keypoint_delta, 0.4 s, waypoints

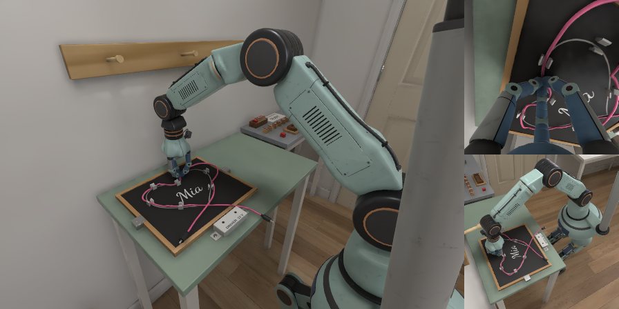R -177 463 655, 1 100 2, 66 1 -75, 0, tips 0 -5 147, 6 4 148, -5 3 147. Base. Camera 1271, 2 50 87, 100 -3 0

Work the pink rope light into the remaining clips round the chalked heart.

R506503529467504481511488416t500527482i467481470m532482471 B500500500
